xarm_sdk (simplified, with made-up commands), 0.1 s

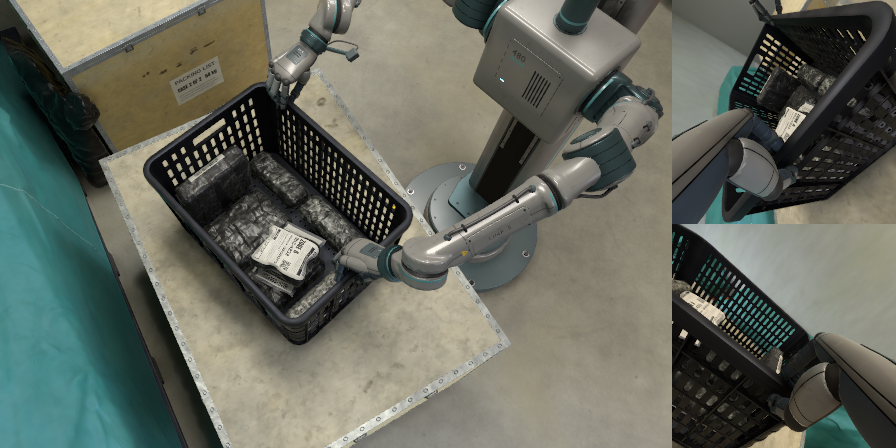R 540 -343 260, 34 0 -94, 94 6 34, 11, tips 16 32 121, 20 59 122, 4 57 123, -13 58 120, -28 62 108. L 696 76 252, 30 1 -95, -6 100 -1, 8, tips 16 -38 122, 20 -61 122, 5 -62 123, -13 -63 119, -28 -61 108. Camera 975 313 1256, -29 -31 -90, -76 65 2
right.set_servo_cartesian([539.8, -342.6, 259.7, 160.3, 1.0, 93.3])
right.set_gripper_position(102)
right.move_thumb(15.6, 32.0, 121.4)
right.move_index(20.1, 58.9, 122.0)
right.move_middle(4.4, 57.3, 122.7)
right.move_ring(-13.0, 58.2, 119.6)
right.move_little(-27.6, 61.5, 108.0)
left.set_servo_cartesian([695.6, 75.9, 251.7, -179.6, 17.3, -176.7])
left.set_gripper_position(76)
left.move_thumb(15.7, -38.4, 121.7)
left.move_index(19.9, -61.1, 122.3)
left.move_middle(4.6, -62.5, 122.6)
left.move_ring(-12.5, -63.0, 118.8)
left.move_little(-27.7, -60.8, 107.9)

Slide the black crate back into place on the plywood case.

right.set_servo_cartesian([567.1, -361.3, 259.8, 159.8, 1.0, 93.3])
right.set_gripper_position(0)
right.move_thumb(19.4, 62.4, 107.3)
right.move_index(20.0, 46.2, 118.3)
right.move_middle(4.8, 48.9, 118.9)
right.move_ring(-11.5, 52.6, 118.0)
right.move_little(-26.6, 55.5, 107.0)
left.set_servo_cartesian([719.8, 62.2, 251.8, -179.5, 17.4, -175.8])
left.set_gripper_position(0)
left.move_thumb(19.3, -66.9, 105.9)
left.move_index(19.8, -43.1, 116.7)
left.move_middle(4.9, -53.3, 118.9)
left.move_ring(-12.2, -60.6, 118.3)
left.move_little(-27.0, -58.0, 107.9)
